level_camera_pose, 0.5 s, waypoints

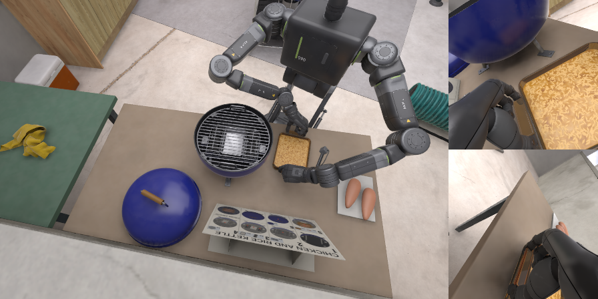R 326 945 561, -10 94 -33, 96 0 -28, 37, tips 15 11 124, 15 82 125, 6 44 67, -9 40 60, -21 40 54. L 266 945 356, 6 98 20, 96 0 -28, 37, tips 15 -11 124, 15 -83 125, 6 -44 67, -9 -40 59, -21 -40 53. Base. Camera 973, -3 89 45, 100 3 0
R582736390490594467596500472037t500500500i500500500m500500500r500500500l500500500 L567736339506598520596500472037t500500500i500500500m500500500r500500500l500500500 B500500500

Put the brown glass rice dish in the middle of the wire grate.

R582734390491594467596500472024t500504500i500497500m500501499r499501499 L567734339506598520596500472024t500496500i500504500m500500502r499499502l500500502
